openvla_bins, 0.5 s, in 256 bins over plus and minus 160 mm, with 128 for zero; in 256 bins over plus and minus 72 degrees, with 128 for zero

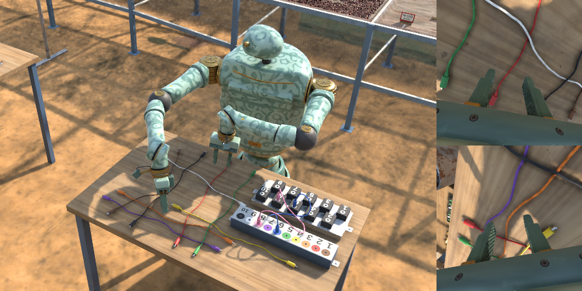R -196 221 1816, 8 95 30, -21 -28 94, 44. L 14 66 1988, -12 81 57, -96 -23 13, 44. Base. Camera 1341, 4 -79 -61

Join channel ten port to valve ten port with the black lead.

73 135 118 121 67 143 101 90 102 192 172 130 115 101 128 128 128
